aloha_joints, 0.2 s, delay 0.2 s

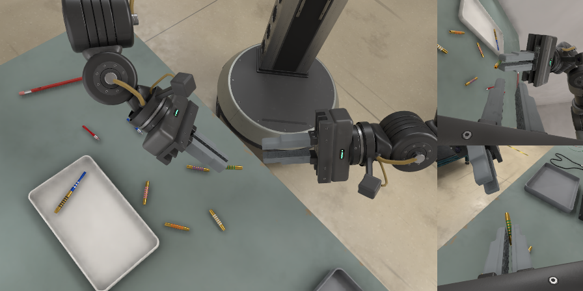R joints 97 57 -98 77 -35 43 -141, 661 -330 118, 34 82 -46, 90 -14 42, 6. L joints 76 -15 -35 35 -60 4 88, 644 -250 141, 6 -97 -25, -54 -24 81, 16. Torso joints 569. Camera 875 -381 636, -42 9 -90, -4 99 11
[1.333, -0.270, -0.614, 0.611, -1.054, 0.061, 1.533, 0.14, 1.701, 1.002, -1.705, 1.342, -0.603, 0.759, -2.462, 0.06, 0.569]

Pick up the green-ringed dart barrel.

[1.332, -0.273, -0.617, 0.607, -1.050, 0.061, 1.531, 0.14, 1.688, 1.052, -1.697, 1.438, -0.491, 0.771, -2.510, 0.00, 0.570]
